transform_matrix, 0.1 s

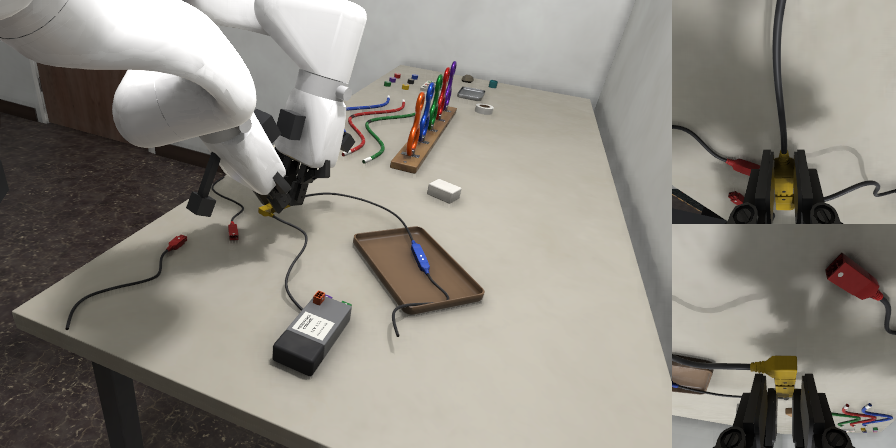R 634 113 83, 46 28 -84, -53 85 0, 24. L 674 139 77, -23 -13 -97, 53 -85 -1, 13. Camera 527 -534 417, 27 82 -50, 96 -26 10
right matrix: -0.714 -0.528 0.460 0.634 -0.445 0.849 0.284 0.113 -0.541 -0.002 -0.841 0.083; gripper: 0.024
left matrix: 0.816 0.532 -0.227 0.674 0.517 -0.846 -0.126 0.139 -0.259 -0.015 -0.966 0.077; gripper: 0.013

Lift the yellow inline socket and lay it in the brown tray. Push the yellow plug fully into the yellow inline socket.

right matrix: -0.733 -0.528 0.428 0.624 -0.455 0.849 0.268 0.108 -0.505 0.002 -0.863 0.093; gripper: 0.008
left matrix: 0.815 0.533 -0.227 0.676 0.518 -0.846 -0.126 0.139 -0.259 -0.015 -0.966 0.078; gripper: 0.000
